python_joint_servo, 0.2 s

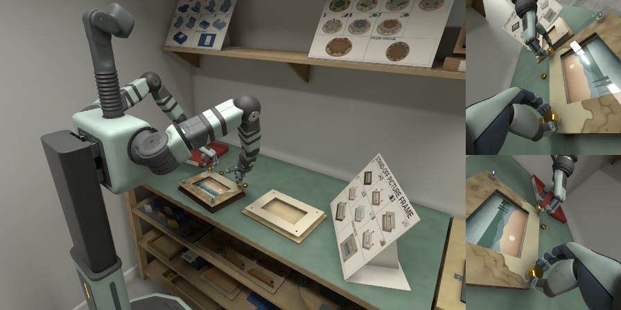R joints 117 23 15 103 -11 -1 -69, 507 -141 931, 0 0 -100, 59 81 0, 20, tips 12 23 104, 20 56 105, 5 54 105, -8 36 46. L joints 115 7 11 94 -19 -3 -59, 524 76 932, 0 1 -100, -50 86 1, 19, tips 13 -24 104, 20 -56 105, 6 -55 105, -9 -36 47. Torso joints 825. Base. Camera -343 -886 1617, 66 61 -43, 68 -74 -1
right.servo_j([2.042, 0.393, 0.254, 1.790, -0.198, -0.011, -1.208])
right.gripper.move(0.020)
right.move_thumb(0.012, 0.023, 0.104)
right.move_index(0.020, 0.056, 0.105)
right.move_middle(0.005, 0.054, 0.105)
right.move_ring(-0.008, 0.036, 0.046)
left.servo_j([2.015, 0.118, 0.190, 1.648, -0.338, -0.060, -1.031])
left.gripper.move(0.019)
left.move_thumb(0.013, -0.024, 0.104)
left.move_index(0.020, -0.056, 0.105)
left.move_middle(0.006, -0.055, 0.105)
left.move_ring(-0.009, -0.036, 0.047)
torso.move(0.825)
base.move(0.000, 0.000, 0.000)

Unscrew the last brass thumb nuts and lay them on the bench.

right.servo_j([1.987, 0.344, 0.209, 1.595, -0.342, -0.389, -1.481])
right.gripper.move(0.004)
right.move_thumb(0.014, 0.036, 0.100)
right.move_index(0.019, 0.049, 0.103)
right.move_middle(0.005, 0.049, 0.103)
left.servo_j([2.060, 0.075, 0.283, 1.799, -0.054, 0.274, -0.597])
left.gripper.move(0.004)
left.move_thumb(0.015, -0.041, 0.099)
left.move_index(0.019, -0.048, 0.103)
left.move_middle(0.004, -0.048, 0.102)
